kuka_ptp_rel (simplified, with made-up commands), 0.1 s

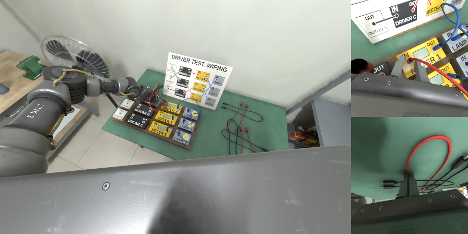R joints -49 14 39 115 -40 -24 34, 197 -489 16, 61 -6 -79, 10 99 0, 3. L joints 77 15 -120 76 -20 -3 85, 601 22 73, 25 -51 -82, -91 -42 -1, 30. Torso joints 875. Base. Camera 116 -5 733, 49 -5 -87, -9 -100 0

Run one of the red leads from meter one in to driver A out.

R: GRIP(0.4)
L: GRIP(0.0)
